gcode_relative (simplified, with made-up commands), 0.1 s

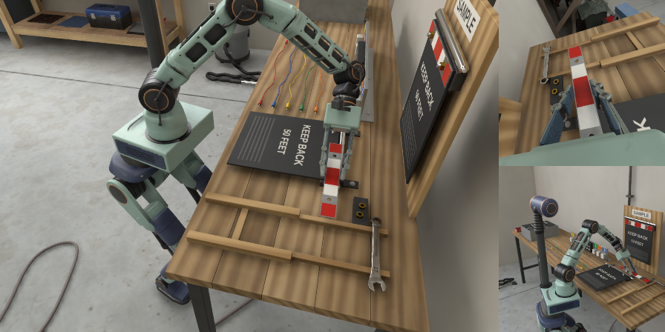R 572 37 88, 16 -73 -66, -97 -22 0, 39. Base. Camera 696 -689 750, -35 65 -67, 89 46 -1

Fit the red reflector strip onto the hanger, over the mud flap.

G91 G1 X-6.9 Y23.0 Z-0.6 A0.0 B0.0 C0.0 S28.2
